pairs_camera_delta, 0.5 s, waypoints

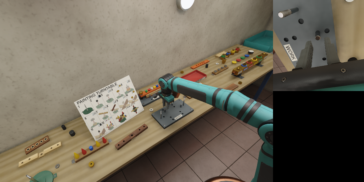R 213 111 1034, 10 77 63, -51 -51 69, 26. Base. Camera 840, -11 -76 -64

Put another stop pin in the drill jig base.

position x=+148 y=-114 z=+40 rotation rx=-0.1 ry=+0.1 rz=+0.0
